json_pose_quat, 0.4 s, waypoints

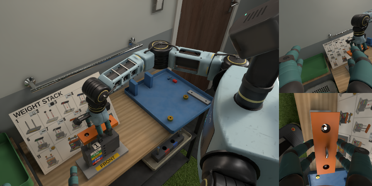R 507 0 210, 11 -6 -99, 87 -48 13, 46, tips 18 -31 130, 19 31 131, -19 31 131, -19 -31 131. L 444 322 416, 77 -63 -7, -62 -72 -32, 112, tips 19 66 131, 19 -66 131, -19 -66 131, -19 66 131. Base. Camera 190 451 871, 24 -71 -66, -94 -34 3
{"right": {"position": [0.507, 0.000, 0.210], "rotation": [0.056, 0.859, 0.508, 0.032], "gripper": 0.046, "thumb": [0.018, -0.031, 0.130], "index": [0.019, 0.031, 0.131], "middle": [-0.019, 0.031, 0.131], "ring": [-0.019, -0.031, 0.131]}, "left": {"position": [0.444, 0.322, 0.416], "rotation": [0.123, 0.642, -0.353, 0.670], "gripper": 0.112, "thumb": [0.019, 0.066, 0.131], "index": [0.019, -0.066, 0.131], "middle": [-0.019, -0.066, 0.131], "ring": [-0.019, 0.066, 0.131]}, "base": [0.000, 0.000, 0.000]}

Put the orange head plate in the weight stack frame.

{"right": {"position": [0.506, 0.001, 0.193], "rotation": [0.060, 0.859, 0.508, 0.034], "gripper": 0.031, "thumb": [0.018, -0.005, 0.123], "index": [0.020, -0.008, 0.113], "middle": [-0.018, -0.009, 0.114], "ring": [-0.018, 0.008, 0.114]}, "left": {"rotation": [0.124, 0.641, -0.355, 0.669]}, "base": [0.000, -0.001, 0.001]}
